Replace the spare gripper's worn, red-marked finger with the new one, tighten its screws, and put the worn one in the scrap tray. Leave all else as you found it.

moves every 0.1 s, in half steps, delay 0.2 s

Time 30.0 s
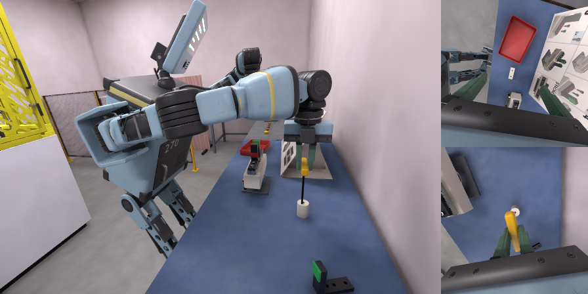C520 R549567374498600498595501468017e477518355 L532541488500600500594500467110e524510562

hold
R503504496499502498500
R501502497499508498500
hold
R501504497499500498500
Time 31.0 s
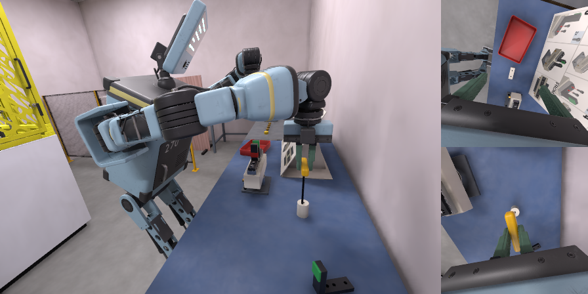C520 R549567374498600498595501470017e476518355 L532541488500600500594500467110e524510562

hold
R501502502500494500500
R501504502500492500500
R503504501500498500500
R503502501500504500500
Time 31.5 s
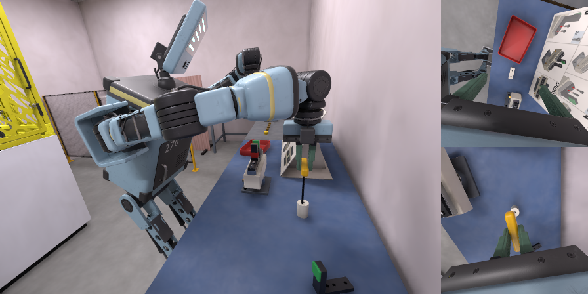C520 R549567374498600497595501470017e476518355 L532541488500600500594500467110e524510562

R502502499500508500500
R502504499500504500500
R502504499499496498500
hold
hold
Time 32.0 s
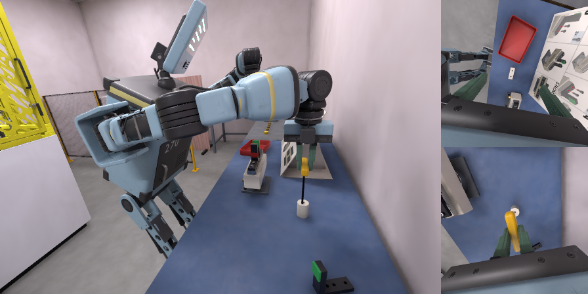C520 R550567374498600498595502468017e477518355 L532541488500600500594500467110e524510562

hold
R503498501504500495500
R505494502508500494500
R504494503506500495500
hold
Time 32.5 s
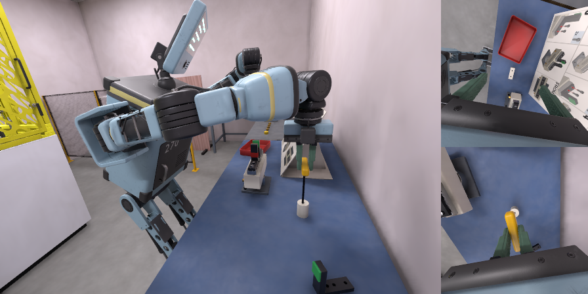C520 R550567374500600500595500469017e476518354 L532541488500600500594500467110e524510562

hold
hold
R499504498
R497508499
R498510501
R500508500
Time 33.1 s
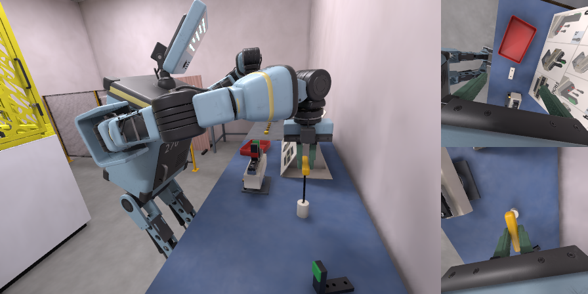C520 R550567374501600501595499469017e475519353 L532541488500600500594500467110e524510562

hold
R500502500
hold
hold
R500524500
R500546500
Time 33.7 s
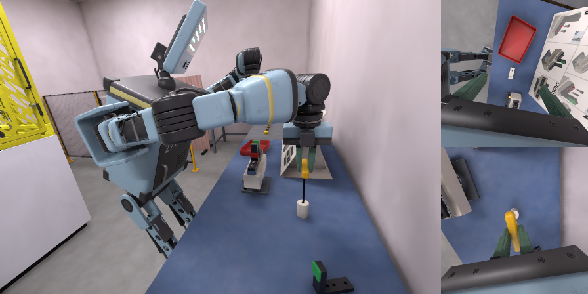C520 R550569375501600501595499469017e475519353 L532541488500600500594500467110e524510562

R502550499
R502538499500500500533
R500520500
R499506498
hold
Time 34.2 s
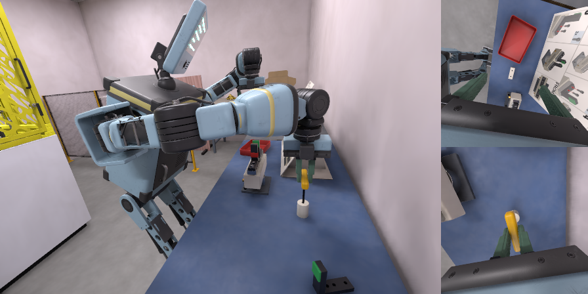C520 R550579375501600501595500469025e475524352 L532541488500600500594500467110e524510562

hold
hold
hold
hold
R500516500498500501500
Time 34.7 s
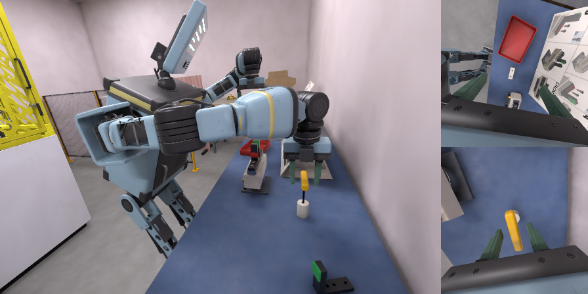C520 R550579374501600501595499469050e475524352 L532541488500600500594500467110e524510562

R501530502496502502500
R499534503
R501526502
R501524502
R501518502
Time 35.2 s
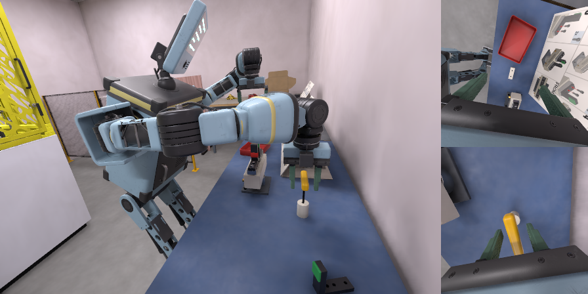C520 R550584375500600500595500468050e476527352 L532541488500600500594500467110e524510562

R500510500
hold
hold
R498500501498500501460
R498500501498500501460
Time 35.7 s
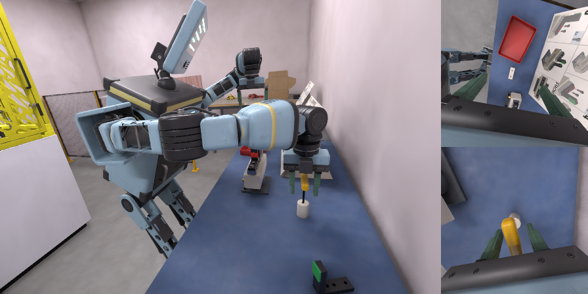C520 R550588375500600500595500468050e476528352 L532541488500600500594500467110e524510562

R500500500500500500460
R502500499500500500464
hold
hold
hold
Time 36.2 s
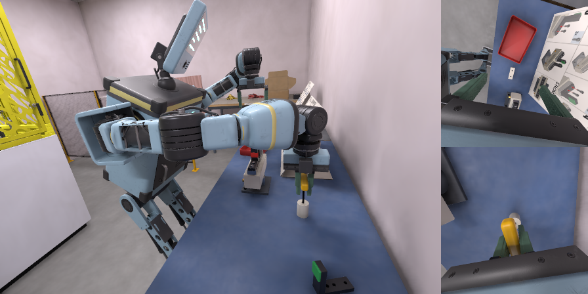C520 R550588375500600499595500468017e477528352 L532541488500600500594500467110e524510562

hold
R500480500502500499500
R500456500
R500436500
R498430501
R500438500
R500456500
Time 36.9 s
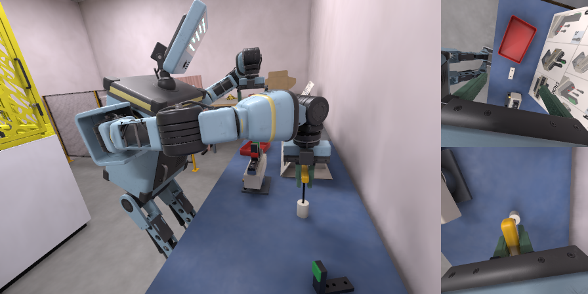C520 R550577375500600500595500468017e476523352 L532541488500600500594500467110e524510562

R501476502
hold
R500500500
hold
hold
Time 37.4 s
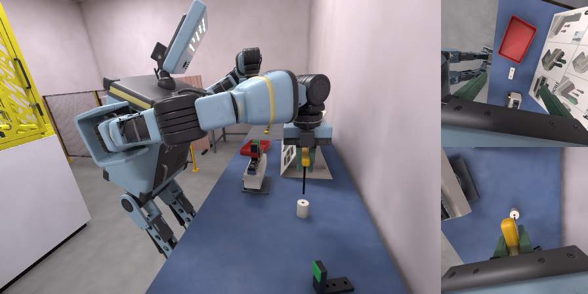C520 R550569375500600500595500468017e476520354 L532541488500600500594500467110e524510562

hold
R494478505
R486456512500506500500e490470498
R480454517500542500500e487458496
R473468523503582501500e484466495
R471474526503598501500e479470490
R468482525501598502500
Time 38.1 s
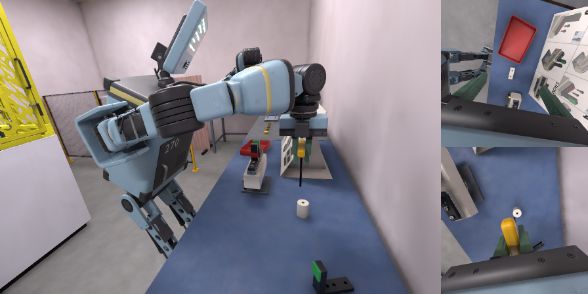C520 R546562378500600500586500448017e473513353 L532541488500600500594500467110e524509562

R468482525500598500500
R468480530500600500500
R466484529501602502500
R467484528500602500500e481468498
R467484528500602500500e480464501
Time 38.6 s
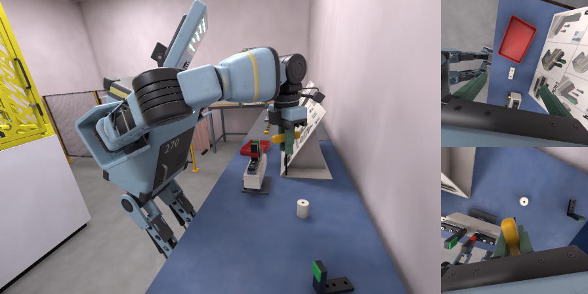C520 R538556385500600500508500400017e468506350 L532541488500600500594500467110e524510562

R466484529501604502500e481466503
R466484529501602502500e482466505
R466486531500604500500e480464506
R465484532500606500500e478460509
R463488533501608502500
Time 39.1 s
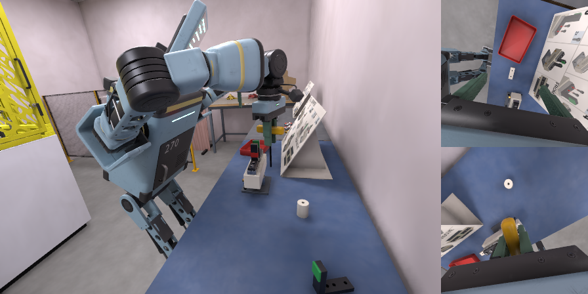C520 R528552393500600500423500436017e463496351 L532541488500600500594500467110e524509562

R462490531501606502500
R467500528500596500500
R473514523500582500500
R485516515502554499500
R496508505502522499500
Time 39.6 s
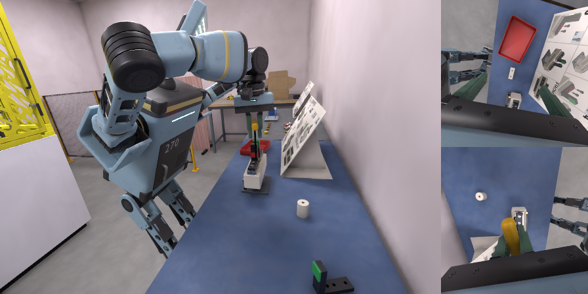C520 R519551401500600499404500526017e458487355 L532541488500600500594500467110e524510562

hold
hold
R497508499
R496518497
R496518497
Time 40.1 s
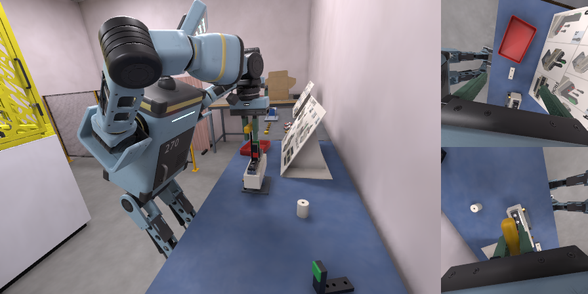C520 R517553402500600500409500542017e457487354 L532541488500600500594500467110e524510562

R499512498
hold
R500502500
R500502500498500501500
hold
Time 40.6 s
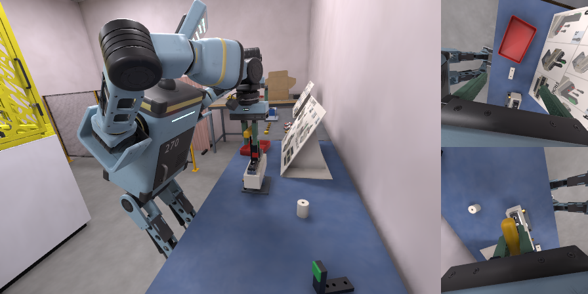C520 R517556402500600500409500542017e458488354 L532541488500600500594500467110e524510562

R499502498500492500500
R499502498500452500500e502508495
R500502500498410501500
R500500500498390501500
R500500500500386500500
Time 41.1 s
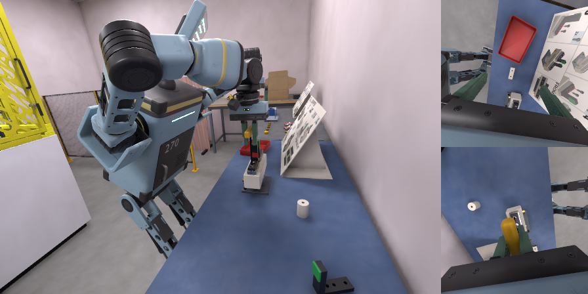C520 R517556402500600500402500518017e459490353 L532541488500600500594500467110e524510562

R499500498500386500500
R500500500499386498500e507524487
R500500500500386500500
R500500500500386500500
R500500500500388500500e506524490
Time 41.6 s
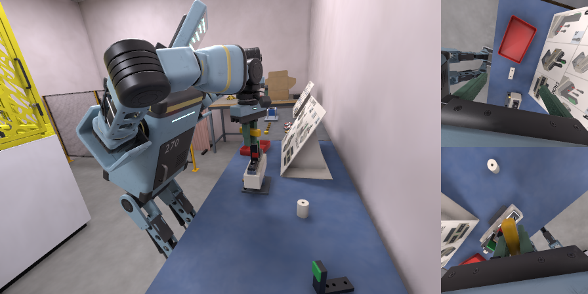C520 R517556402500600500437500422017e461498349 L532541488500600500594500467110e524510562

R500500500500384500500
R500502500500386500500
R500502500502386499500e505520493
R500502500502386499500
R500502500500386500500
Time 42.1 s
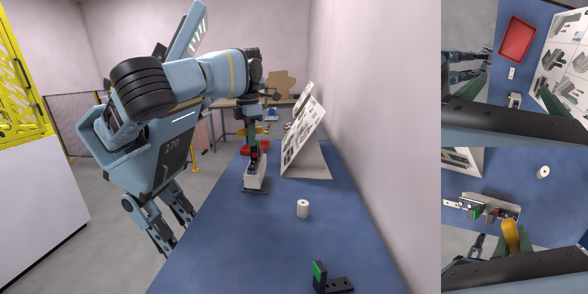C520 R517556402500600500539500408017e463505346 L532541488500600500594500467110e524510562

R500502500500384500500
R500502500501388502500e508520498
R500502500501386502500
R500502500500384500500
R500502500500384500500e505518497
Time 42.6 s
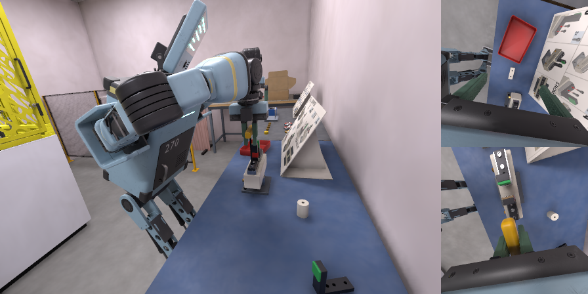C520 R517556402500600500600500491017e465511345 L532541488500600500594500467110e524510562

R500502500501386502500
R500502500501386502500
R498502501500386500500
R498500501500386500500e504512500
R498500501500386500500
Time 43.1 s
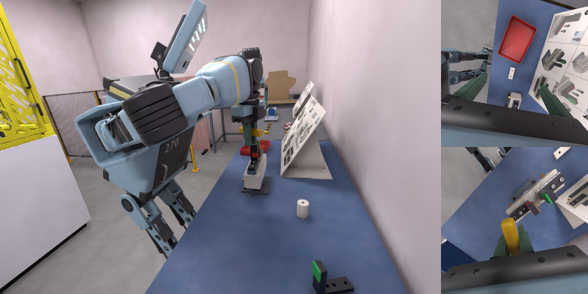C520 R517556402500600500554500584017e467517345 L532541488500600500594500467110e524509562

R498500501499386503500
R498502501498394501500
R498502501501434502500
R500502500501476502500
hold
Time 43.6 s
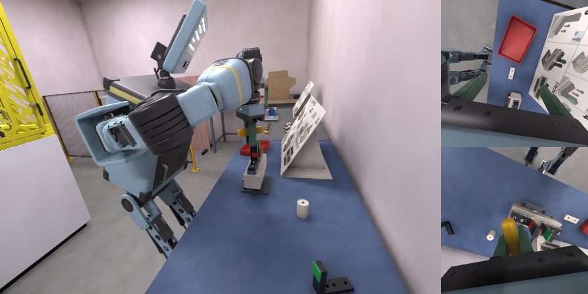C520 R517556402501600500458500591017e469520345 L532541488500600500594500467110e524509562

hold
R500496500500506500500
R500490500500514500500
R500490500500530500500e496484500
R500496500500550500500e491468500
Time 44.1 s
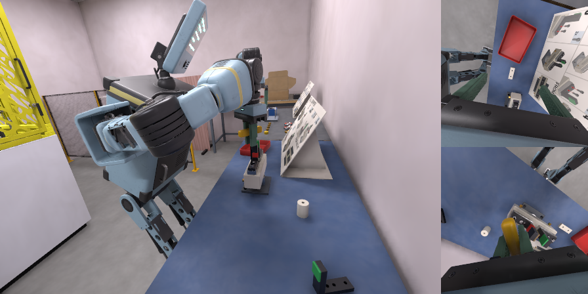C520 R517556402500600500457500590017e469520345 L532541488500600500594500467110e524509562

R500500500500578500500e488464499
R500500500500602500500
R500500500500610500500e492478502
R499504498500612500500
R502498499500612500500e491480500
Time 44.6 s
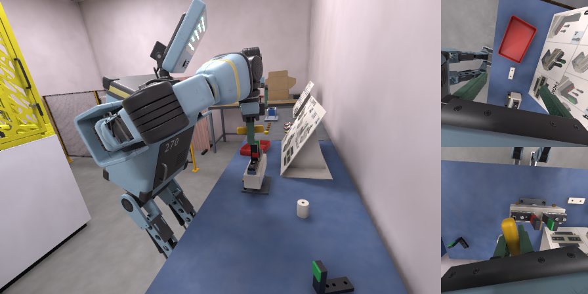C520 R517555402500600500524500597017e466512345 L532541488500600500594500467110e524510562

R500496500500612500500
R500498500500614500500
R499502498500614500500e490476503
R500498500502614499500
R498498501502612499500
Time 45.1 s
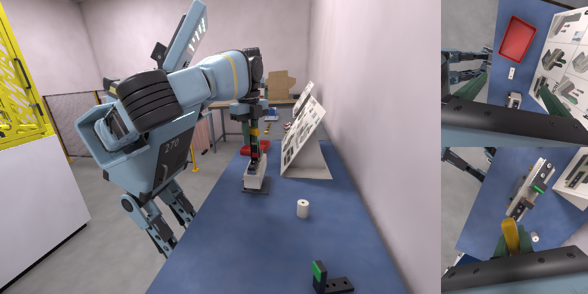C520 R517555402499600500597500526017e464507346 L532541488500600500594500467110e524510562

R500500500500608500500
R500500500500606500500
R500498500500606500500
R498498501500610500500
R500498500500612500500
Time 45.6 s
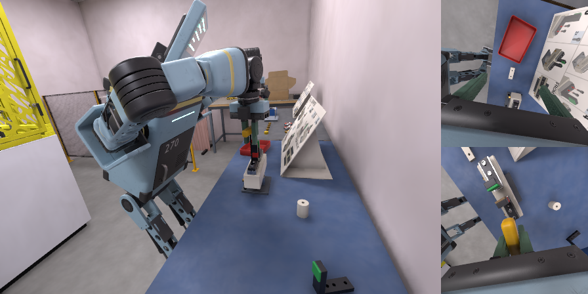C520 R517555402500600500572500430017e462502347 L532541488500600500594500467110e524510562

R500500500500612500500e493472513
R500500500500612500500
R499498503500612500500
R501498502500612500500e491472514
R500498500500612500500
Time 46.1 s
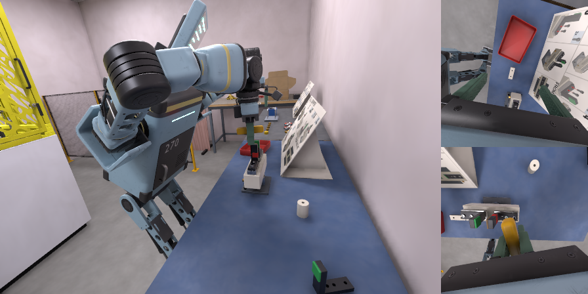C520 R517555402500600500474500403017e460495350 L532541488500600500594500467110e524510562

R500500500500612500500
R500500500502612499500e490468519
R500498500502614499500
R500498500500610500500
R500504500501574502500
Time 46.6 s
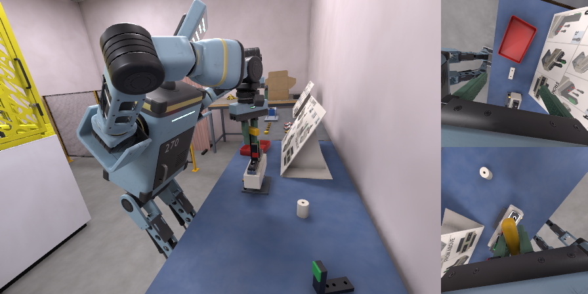C520 R517555402500600500403500477017e457487354 L532541488500600500594500467110e524509562

R501508502500528500500
R500508500500504500500
R500504500500500500500e502508495
hold
hold
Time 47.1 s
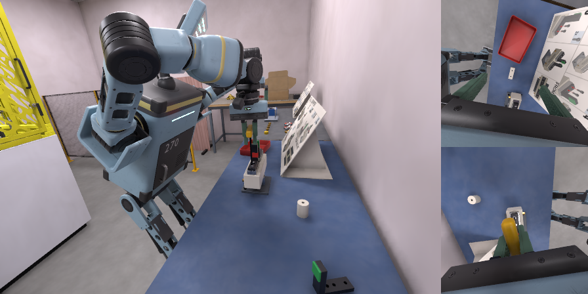C520 R517556402500600500402500520017e457486356 L532541488500600500594500467110e524510562

R500500500500450500500e510534477
R499504498500400500500
R499504498503384501500
R499502498500382500500
R499502498500380500500
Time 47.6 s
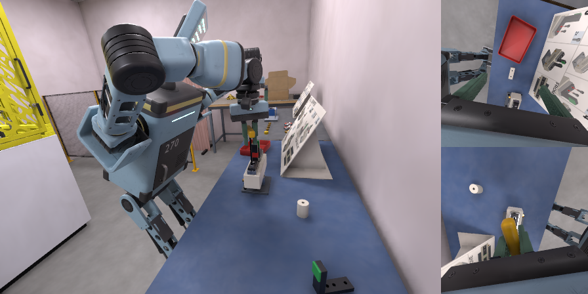C520 R517556402500600500404500473017e460494351 L532541488500600500594500467110e524510562

R499502498500380500500e507526487
R501502497500382500500
R499502498500382500500
R501502497499384498500
R501502497499384498500e506518495
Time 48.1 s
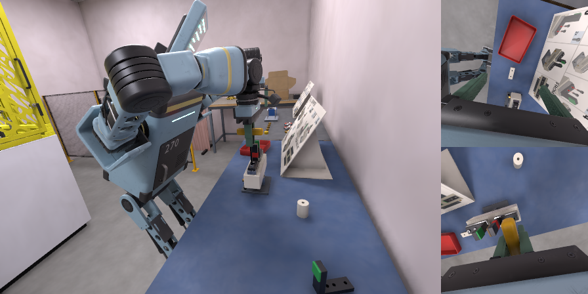C520 R517556402500600500483500401017e462502347 L532541488500600500594500467110e524510562

R502502499500386500500e504506500
R502502499498394501500
R500502500497392499500
R502502499499386498500
R502502499500384500500e508520498
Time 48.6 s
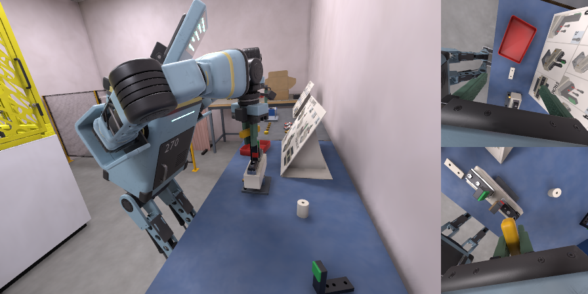C520 R517556402500600500578500437017e464506346 L532541488500600500594500467110e524509562

R502502499500382500500
R500502500500380500500
R500502500500382500500e504518495
R500502500500382500500
R500502500500380500500
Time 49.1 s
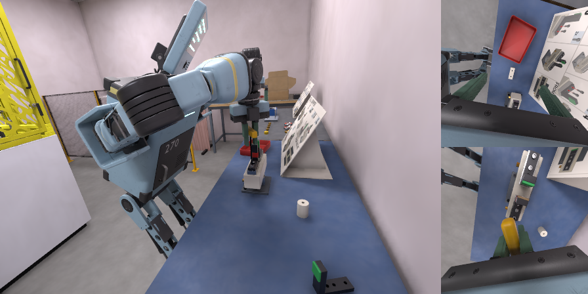C520 R517556402500600500591500542017e466512345 L532541488500600500594500467110e524509562

R500502500500380500500
R500502500500382500500e507516501
R500502500500382500500
R498502501500384500500
R500498500500416500500
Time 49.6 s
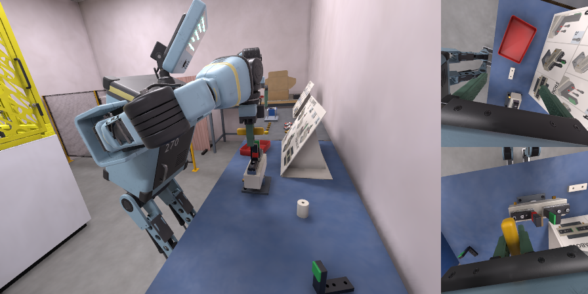C520 R517556402500600501501499600017e468517345 L532542488500600500594500467110e524510562

R500490500
R500490500498524501500
R500494500497576499500
R500500500500604500500
R500500500500614500500
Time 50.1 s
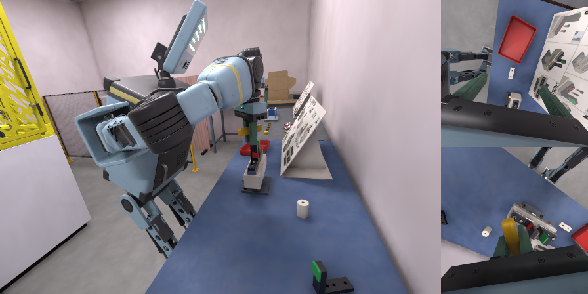C520 R517555402499600500470500596017e468518345 L532541488500600500594500467110e524510562

R500502500500618500500
R500500500500618500500e491482500
R499500498500618500500
R500500500500618500500
R499502498500618500500e491480500
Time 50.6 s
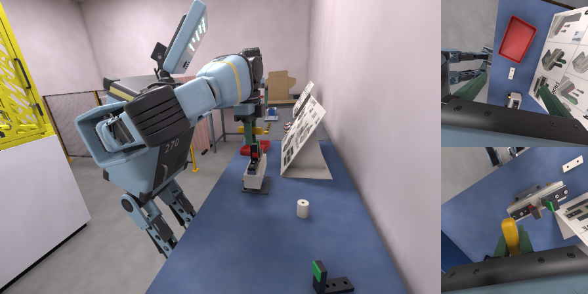C520 R517555402500600500571500570017e467514345 L532541488500600500594500467110e524509562

R499498498500618500500
R497498499500618500500
R500500500500618500500e489476501
R500500500500618500500
R500500500500620500500
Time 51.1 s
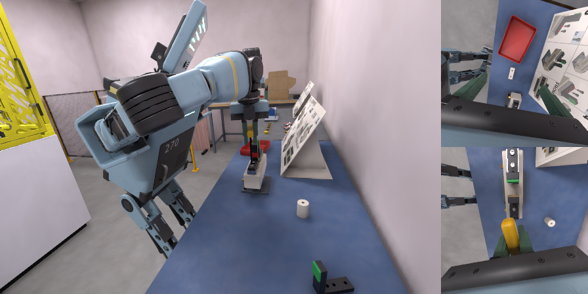C520 R517555402500600500594500467017e464508345 L532541488500600500594500467110e524510562

R498500501500618500500
R498500501500618500500e490472507
R500500500500618500500
R501498502500618500500
R501498502498618501500e492472511
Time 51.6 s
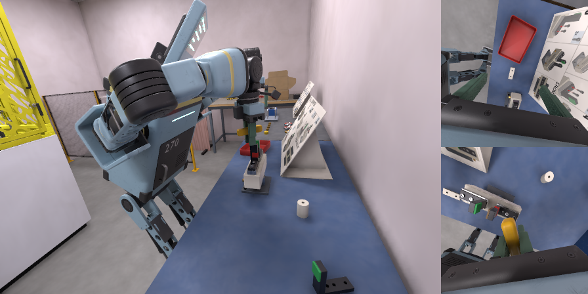C520 R517555402500600500510500401017e462502347 L532542488500600500594500467110e524510562

R500500500500618500500
R501500502500618500500e489468513
R499500503500620500500
R501498502500620500500
R500500500500618500500
